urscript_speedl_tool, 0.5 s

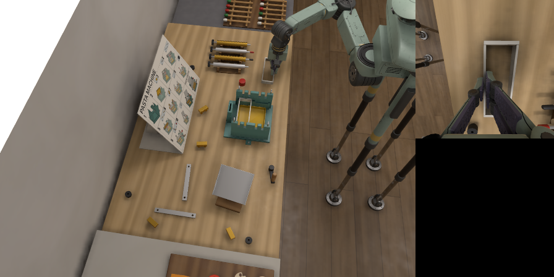R 292 1368 1242, 0 100 0, -98 0 19, 3. Base. Camera 1387, -2 85 53, 100 2 0

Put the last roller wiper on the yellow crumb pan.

speedl(in_tool([0.032, 0.001, -0.162, 0.00, 0.00, 0.00]), a=5)
rq_move(255)
set_base([0.000, 0.000, 0.000])
